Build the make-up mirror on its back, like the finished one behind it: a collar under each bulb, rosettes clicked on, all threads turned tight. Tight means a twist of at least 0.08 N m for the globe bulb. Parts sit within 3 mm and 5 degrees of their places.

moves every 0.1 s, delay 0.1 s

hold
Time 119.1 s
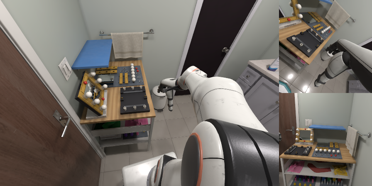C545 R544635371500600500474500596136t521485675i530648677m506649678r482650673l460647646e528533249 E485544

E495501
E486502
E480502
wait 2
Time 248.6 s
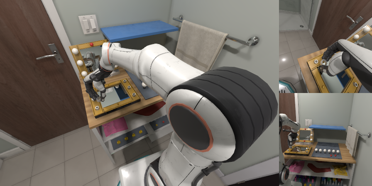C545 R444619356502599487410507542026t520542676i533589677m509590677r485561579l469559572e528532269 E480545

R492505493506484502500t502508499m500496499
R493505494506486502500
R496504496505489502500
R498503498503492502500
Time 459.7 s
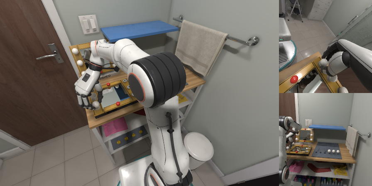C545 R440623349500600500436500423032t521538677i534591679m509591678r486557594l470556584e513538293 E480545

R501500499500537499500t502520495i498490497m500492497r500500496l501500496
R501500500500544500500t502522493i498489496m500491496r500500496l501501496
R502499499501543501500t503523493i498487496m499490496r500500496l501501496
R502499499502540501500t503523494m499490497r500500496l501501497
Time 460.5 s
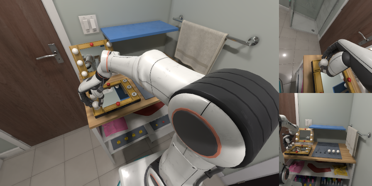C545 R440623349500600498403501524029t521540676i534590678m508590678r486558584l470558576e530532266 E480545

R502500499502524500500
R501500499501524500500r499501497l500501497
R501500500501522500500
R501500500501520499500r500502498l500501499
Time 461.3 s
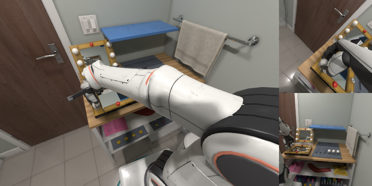C545 R440623349499600499439500579029t521540676i534590678m508590678r486560580l469560572e538532259 E480545

R501500500500523499500
R501500500500524499500
R501500500500523499500
R501500500500528499500
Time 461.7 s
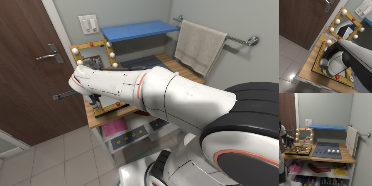C545 R440623349499600500470500596029t521540676i534590678m508590678r486560580l469560572e537532261 E480545

R501500500500536499500
R501499500500543499500
R501499501500548499500
R501499501500550499500
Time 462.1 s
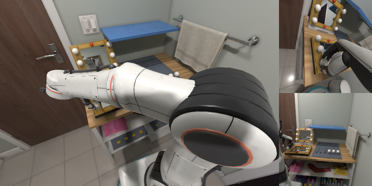C545 R440623349499600500523500597029t522540676i534590678m508590678r486560580l469560572e529532267 E480545

R501499501499552498500
R501499500499551499500t502517495i498490497m500493497r500501499
R501499500499545499500t501506499i499497499m500498499r500501500
R501499500499535499500t500499500i500501500m500501500r500499500
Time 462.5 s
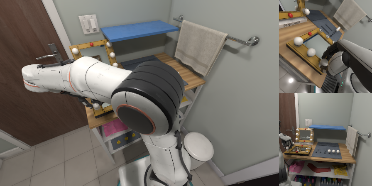C545 R441624349499600501588500547030t521539677i534590678m509590678r486561579l469560572e503537280 E480545

R501499500498519499500t500499500m500501500r500499500
R502499500498506500500t500499500i500502500m500501500
R502499500499501500500t501498500i500502500m500502500
R501499500t501495500i500507500m500506500r500500502l500499502
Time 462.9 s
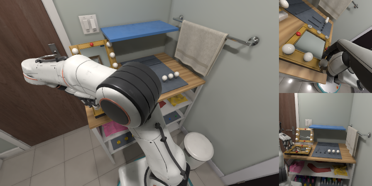C545 R441624349500600500595500531034t521537677i534592678m509591678r486560580l469560572e499539284 E480545

Rt500492500i500509500m500510500r500499502l500500504
Rt500495500r500498508l500498505
Rt500499500l501497508
R501499500500498500500t500501500
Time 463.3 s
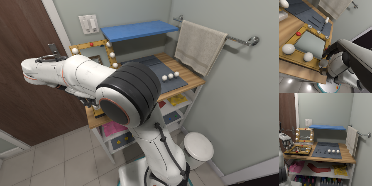C545 R441624349500600500595500531050t522530677i534602678m509602678r486557587l469557579e499539284 E480545

R501499500500486500500r500500503l501500502
R501499499500472501500r500500503l501500502
R501499498500459501500
R501499499500451501500r500500503
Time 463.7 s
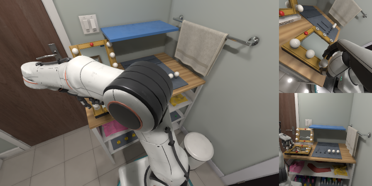C545 R440624349500600500582500557050t522531677i534602678m509602678r486557590l470556582e503537281 E480545

R501499499500448501500r500500503l500499502
R501498498500449501500
R501498498501451501500
R502499499501452502500
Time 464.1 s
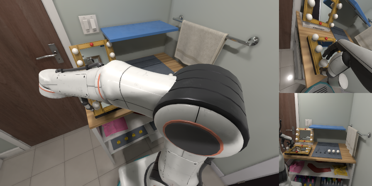C545 R440624349501600499509501600050t522531677i534602678m509602678r486557594l470555585e528532267 E480545

R502499499500459502500
R502498499500468502500
R501498500501475502500
R501499500501477502500
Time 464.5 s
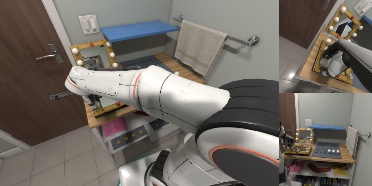C545 R440624349501600500458501591050t522531677i534602678m509602678r486557594l470555585e537532261 E480545

R502499500500477501500
R502499500500478501500
R501499501500480501500
R501499501499480501500
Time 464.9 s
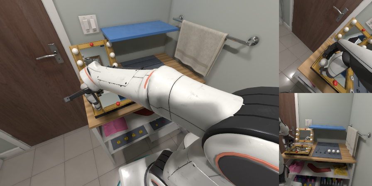C545 R440624349501600500434501575049t522531677i534602678m509602678r486557594l470555585e538532259 E480545

R501499501499479501500
R501500500500479501500
R501499500500479501500
R501499500499477501500
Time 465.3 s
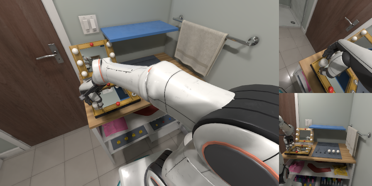C545 R440624349501600501414500550050t522531677i534602678m509602678r486557594l470555585e536532260 E480545

R501500500499475501500
R500499501499475501500
R500499501499474501500
R501500500499468501500
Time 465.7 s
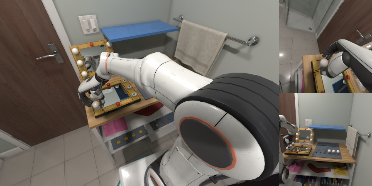C545 R440623349500600501401500515050t522531677i534602678m509602678r486557594l470555585e531532265 E480545

R501500500498465500500
R501499501498461500500t500503500i499498500m500499500
R501500501499457500500t500509499i499494499m500496499r500500498l501501498
R501500500499456499500t500505500i500494500m500495500r499500500l501500500
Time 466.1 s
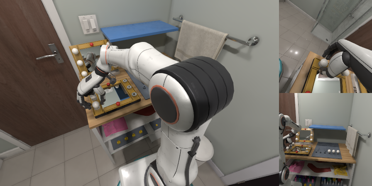C545 R440623349499600501408500460047t522533677i534601678m509601678r486557594l470555585e522533279 E480545

R501500500498461499500t500508500i500490500m500491500
R500500500498470499500t499500500i500499500m501500500r500500501
R500500500498484499500t500507498i500498499m500499499r500500498l500500498
R501500500499500499500t501514496i499496498m500497498r500500496l500500496
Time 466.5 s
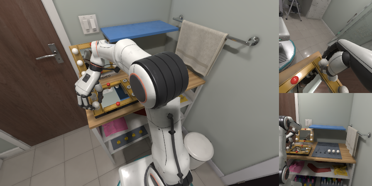C545 R440623349499600501441500420036t522538677i533594678m509596678r486557593l470555585e513538293 E480545

R501500499499516499500t501521494i499492497m499491497r500500496l501500496
R501499498499529499500i499492498r500500496l501501496
R501499498500539500500t502520495i499490498m500494498r500500496l501501496
R500499498501545501500r500501496
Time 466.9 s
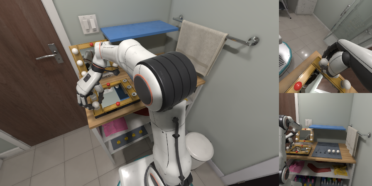C545 R440624349501600499415501447030t520541675i534593677m508592676r486557587l470556579e518535286 E480545

R500499498501544501500t503520495r500501496l500501497
R500499498501540501500t504520495r500501496l500501497
R500499499501537501500r500501496l500501497
R500499499502532501500
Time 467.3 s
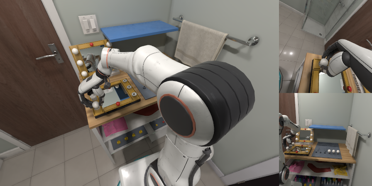C545 R440624349501600499400501499029t520541676i534592677m509592676r486558583l470557575e525532273 E480545

R500499499502527500500r499502498l500501498
R500499499501525500500
R500500499501525500500
R500500499502523500500t505520494r500502498l500501499
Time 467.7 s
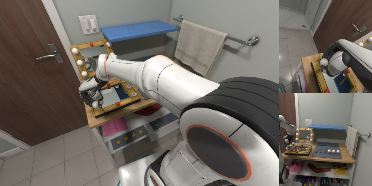C545 R440624349501600499410501544029t520541676i534592678m509592676r486560580l469559573e533532262 E480545

R500500499502522500500
R500500499501521500500
R499499500500521500500
R499499500501521500500
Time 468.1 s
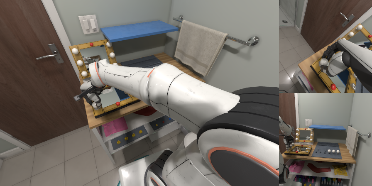C545 R440624349500600499426501567029t521542676i534592678m509592676r486561579l469560572e537532259 E480545

R499500500501521500500
R499500500501522499500
R499499500500523499500
R499499500500523499500
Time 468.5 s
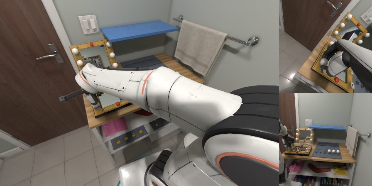C545 R440624349500600499456501590029t521542676i534592678m509592676r486561579l469560572e538532260 E480545

R500500500501524499500
R500499501501531499500
R500499501500539499500
R499499501500545499500
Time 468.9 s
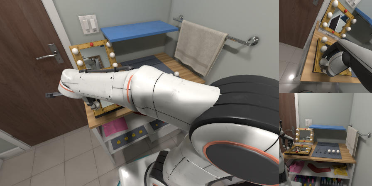C545 R440624349499600499493501600029t522542676i534593678m509592676r486561579l469560572e534532263 E480545

R500499502501549499500
R500499502500552499500t505520495i498489497
R500499502500553499500
R501499502500550498500t503512497i499494498m500497499
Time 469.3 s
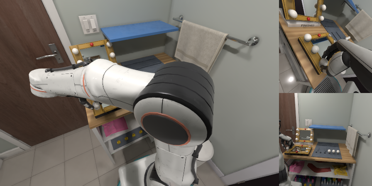C545 R440624349499600500571501570030t522541676i534592678m509592676r486561579l469560572e511534276 E480545

R501499502499542498500t500502500i500499500m500499500
R501499502499530499500t500499500i500501500m500501500
R501499501500516500500t500499500i500502500m500502500
R501499501500505500500t501499500i500502500m500502500
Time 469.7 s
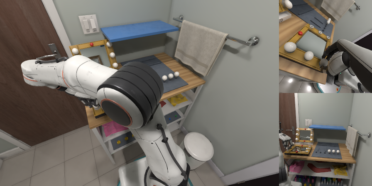C545 R440624349500600500595500533033t521539676i534593678m509593677r486561579l469560572e500539283 E480545

R502499500t500498500i500503500m500503500
Rt500493499i500506500m500506500r500498503l501498503
Rt500492500i500506500m500506501r500498505l500498505
Rt500495500r500495507l501497508
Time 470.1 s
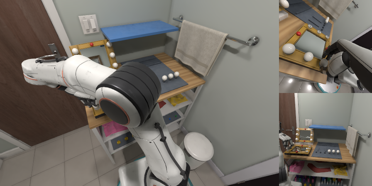C545 R440624349500600500595500531043t521534676i534599678m509598677r486560581l469558574e499539284 E480545

R501499500500495500500m500502501r500498508l501498507
R501499500500482500500l501500504
R501499499500469500500m500501500r500501505l501500502
R501499499500457500500r500500503l501500502
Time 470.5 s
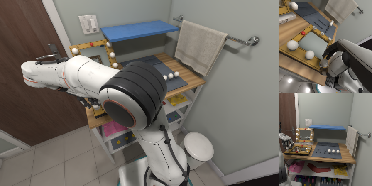C545 R440624349500600500584500554049t521531676i534601678m509601678r486557590l469556582e504537280 E480545

R501499499500449501500r500500503l500500502
R501498499500447501500l500500502
R501498499500448501500
R501499499500452502500r500500501l501499501
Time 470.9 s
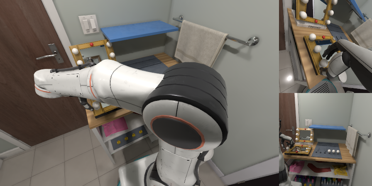C545 R440624349501600499531501595049t521531676i534601678m509601678r486557593l469556584e519533272 E480545

R502499499501454502500
R502498499501463502500
R502498499500471502500
R501499500500476502500
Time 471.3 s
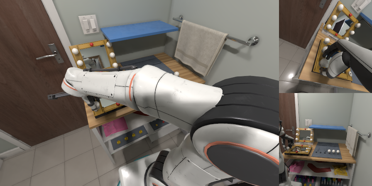C545 R440624349502600499464501593049t521531676i534601678m509601678r486557594l470555585e536532262 E480545

R501498500500477502500
R501499500500477502500
R501498501500479502500
R501499501500480501500
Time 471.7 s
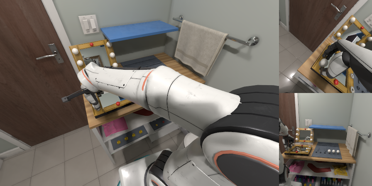C545 R440624349501600500438501578048t521531676i534601678m509600677r486557594l470555585e538532259 E480545

R501499501500480501500m500502501
R501500500499480501500m500502501
R501499500499479501500m500501500
R501499500499478501500
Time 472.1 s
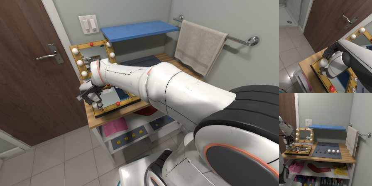C545 R440624349501600500417500555049t521531676i534601678m509602678r486557594l470555585e536532259 E480545

R501500500499477501500
R501499500499476501500
R500499500499476501500
R500499500499473501500
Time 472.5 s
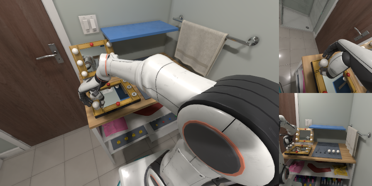C545 R440624349500600501403500522049t521531676i534601678m509602678r486557594l470555585e531532264 E480545

R501500500499468500500
R501500500499464500500i499499500m500499500
R501500500499460500500i499500500
R502500500498456499500t500507499i499497499m500497499r500500498l500501499
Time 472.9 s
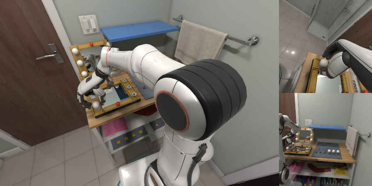C545 R440624349500600502404500472049t521531676i534601678m509602678r486557594l470555585e524532275 E480545

R502500500498457499500t500503500i500496500m500496500r499500500l500501500
R501500500498462499500t500508500i500491500m500491500
R500500500498473499500t500509501i500491501m500489501r500500501l500500501
R500500500498488499500t500509500i500495500m500495500
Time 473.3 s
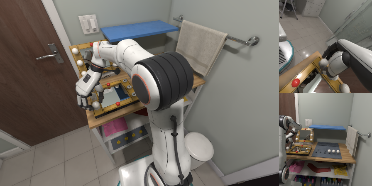C545 R440624349499600501437500423036t522537676i533594678m509595678r485557594l470556584e514537291 E480545

R501500499499503499500t500496500i501500500
R501500499499518499500t500507498i500496499m500497498r500500499l501500499
R501500499499531499500t501516496i499492498m500492497r500500496l501500496
R502499499500541500500t502523494i498489497m500490496
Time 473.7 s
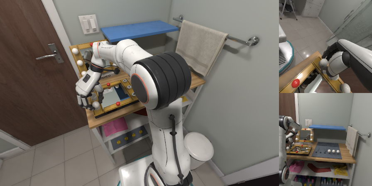C545 R440624349501600499423500436030t521539676i534591678m509591677r486557592l470556583e515536289 E480545

R501498499501545501500r500500496l501501496
R501498499501543501500t503522494i498489497m499490497r500500496l501501496
R501498499501539501500r500500496
R501498499502536501500r500501496l500501497
